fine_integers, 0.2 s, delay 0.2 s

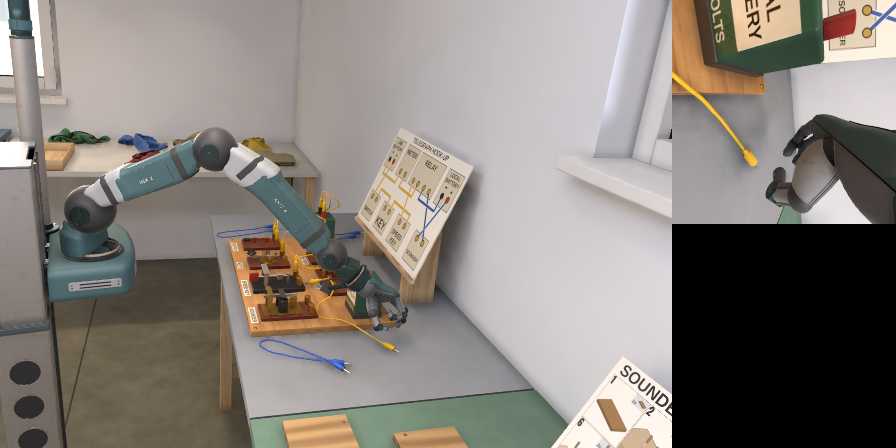R 703 -356 55, 13 -60 -79, 98 19 2, 10, tips 17 29 106, 17 65 108, 6 43 74. Base. Camera 38 -1443 755, 39 86 -33, 92 -39 7
70322,-35624,5469,16467,19742,-5382,1048,1734,2880,10637,1742,6544,10772,606,4312,7376,0,0,0

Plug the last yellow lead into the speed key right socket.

70310,-35624,1834,16466,19744,-5382,1145,1727,2861,10640,1739,6481,10771,603,4316,7391,1,0,2
